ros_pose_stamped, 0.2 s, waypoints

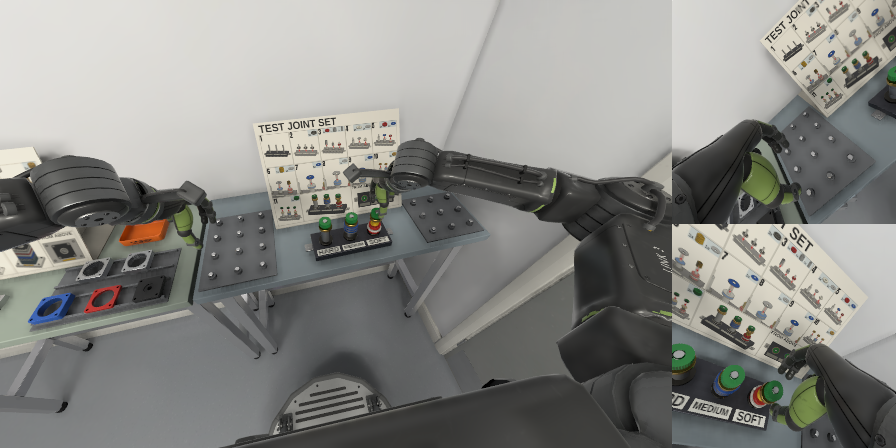R 502 -197 923, 0 -1 -100, 99 -13 1, 43, tips 12 18 124, 24 76 125, 6 75 125, -10 41 58, -22 40 53. L 449 210 969, 1 -1 -100, -100 8 -1, 53, tips 15 -13 124, 24 -81 126, 6 -81 125, -10 -40 66, -21 -39 59. Base. Head -10 48. Camera 100 -13 1331, 66 -12 -75, -17 -98 0
right_pose: {position: {x: 0.5017, y: -0.1973, z: 0.9231}, orientation: {x: 0.751, y: 0.660, z: 0.000, w: 0.004}}
right_gripper: {position: 0.0428}
right_thumb: {thumb_x: 0.0123, thumb_y: 0.0179, thumb_z: 0.1239}
right_index: {index_x: 0.0241, index_y: 0.0761, index_z: 0.1250}
right_middle: {middle_x: 0.0059, middle_y: 0.0754, middle_z: 0.1247}
right_ring: {ring_x: -0.0099, ring_y: 0.0405, ring_z: 0.0582}
right_little: {little_x: -0.0220, little_y: 0.0404, little_z: 0.0533}
left_pose: {position: {x: 0.4489, y: 0.2102, z: 0.9688}, orientation: {x: 0.678, y: -0.735, z: 0.004, w: 0.000}}
left_gripper: {position: 0.0533}
left_thumb: {thumb_x: 0.0152, thumb_y: -0.0126, thumb_z: 0.1242}
left_index: {index_x: 0.0237, index_y: -0.0810, index_z: 0.1256}
left_middle: {middle_x: 0.0062, middle_y: -0.0808, middle_z: 0.1251}
left_ring: {ring_x: -0.0096, ring_y: -0.0400, ring_z: 0.0658}
left_little: {little_x: -0.0214, little_y: -0.0390, little_z: 0.0592}
base: {forward: 0.0000, left: 0.0000, turn_left: 0.000}
head: {pan: -0.174, tilt: 0.839}

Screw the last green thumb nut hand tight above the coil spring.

right_pose: {position: {x: 0.5003, y: -0.2231, z: 0.9558}, orientation: {x: 0.747, y: 0.665, z: -0.001, w: 0.004}}
right_gripper: {position: 0.0459}
right_thumb: {thumb_x: 0.0143, thumb_y: 0.0161, thumb_z: 0.1239}
right_index: {index_x: 0.0241, index_y: 0.0770, index_z: 0.1249}
right_middle: {middle_x: 0.0059, middle_y: 0.0772, middle_z: 0.1247}
right_ring: {ring_x: -0.0100, ring_y: 0.0403, ring_z: 0.0618}
right_little: {little_x: -0.0210, little_y: 0.0396, little_z: 0.0583}
left_pose: {position: {x: 0.4487, y: 0.2105, z: 0.9690}, orientation: {x: 0.678, y: -0.735, z: 0.005, w: 0.000}}
left_gripper: {position: 0.0534}
left_index: {index_x: 0.0237, index_y: -0.0811, index_z: 0.1256}
left_middle: {middle_x: 0.0061, middle_y: -0.0812, middle_z: 0.1251}
left_little: {little_x: -0.0212, little_y: -0.0389, little_z: 0.0591}
base: {forward: 0.0000, left: -0.0001, turn_left: 0.000}
